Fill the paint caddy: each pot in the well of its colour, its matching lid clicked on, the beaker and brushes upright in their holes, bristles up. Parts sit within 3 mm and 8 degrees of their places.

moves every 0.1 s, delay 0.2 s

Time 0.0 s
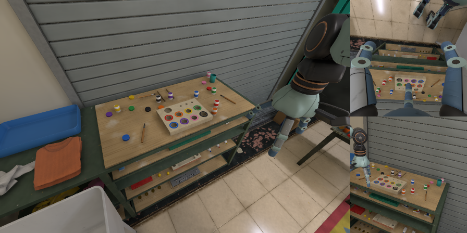C543 R570582317501600500400501495142t500418647i571541647m429541647e546510234

hold
B503502505
B510506516
B519512532
B528518547
B535523558
B540527566
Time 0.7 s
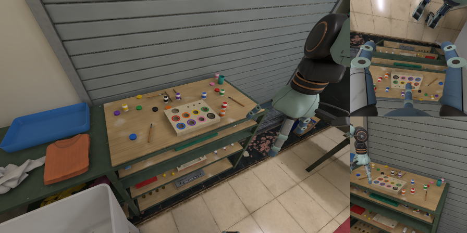C543 R570582318500600500400500495142t500418647i571541647m429541647e546511233

B541528569
B541528569
B537525562
B532521555
B525516542
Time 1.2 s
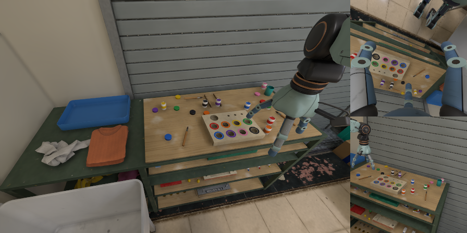C543 R570582317501600500400501495142t500418647i571541647m429541647e547510232

B516511527
B507505512
hold
B500499499
B502500499
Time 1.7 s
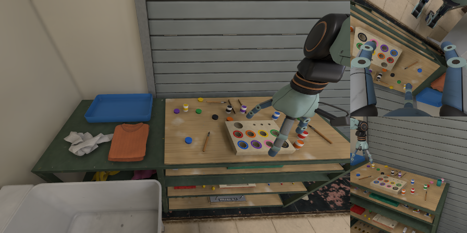C543 R570582317501600500400501495142t500418647i571541647m429541647e546510234

B505500500
B507501500
B507501500
B508502500
B508502500
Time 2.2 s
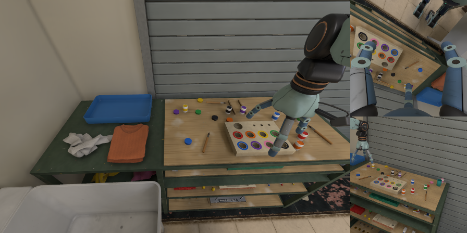C543 R570582317500600500400500495142t500418647i571541647m429541647e546511234

B509501500
B510501500
B510502500
B510502500
B510502500
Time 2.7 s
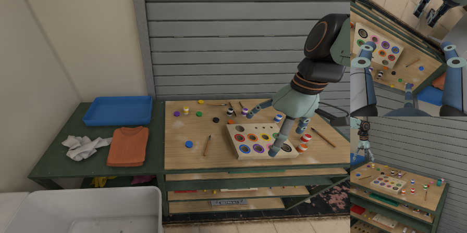C543 R570582317500600500400500495142t500418647i571541647m429541647e545511234

B510502500
B510501500
B510501500
B509501500
B508502500
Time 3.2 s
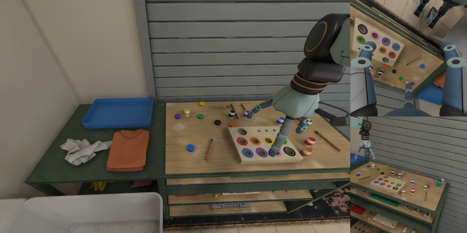C543 R570582317501600500400501495142t500418647i571541647m429541647e546510234

B507502500
B506501500
B505500500
B504500500
B503501500
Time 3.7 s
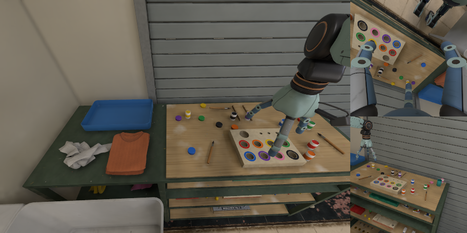C543 R570582317501600500400501495142t500418647i571541647m429541647e546510234

hold
hold
hold
hold
hold
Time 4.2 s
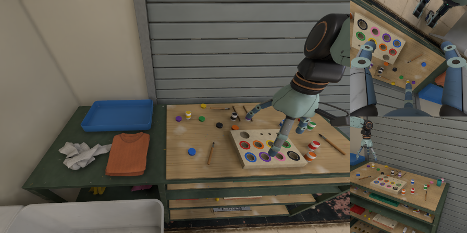C543 R570582317501600500400501495142t500418647i571541647m429541647e546510234

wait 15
R500502503t500504500i496498500m504498500
R501504506t500512500i490494500m510494500
R502506512500501500500i490494500m510494500
R503509517t500510499i491495499m509495499
R504513523501501500500t500507500i491495500m509495500
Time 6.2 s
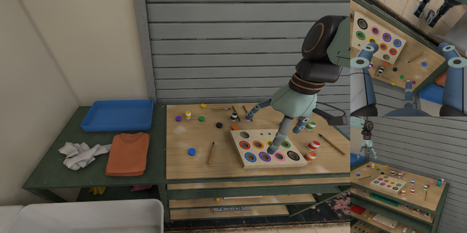C543 R570583319501600500400501495137t500423647i566538647m434538647e546511236

R504516526501502500500t500505500i490495500m510495500
R505517528t500505500i490494500m510494500
R505517529501501500500t500506500i490494500m510494500
R505516529501502500500t500507500i490494500m510494500
R505516529502502500500t500508500i490494500m510494500
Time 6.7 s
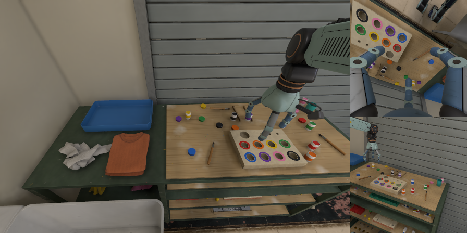C543 R573591333500600500400500498103t500437647i550529647m450529647e550513248

R505517529t500509500i490494500m510494500
R505516528501502500500t500509500i490494500m510494500
R505516529t500509500i489494500m511494500
R504517529501501499500t500510500i490494500m510494500
R504517529501502499500t500512500i495497500m505497500
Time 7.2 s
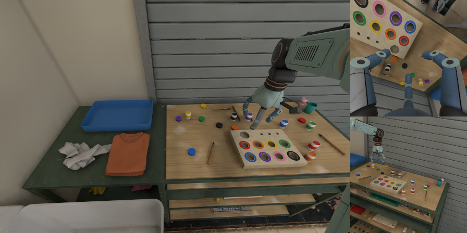C543 R575599347500600502400500501075t500448647i537521647m463521647e554519264

R505516528502502500500t500512500i496498500m504498500
R505516528t500512500
R505516528501502500500t500509498i485491495m515491495
R505517529t500504500i499499500m501499500
R505517529501502500500
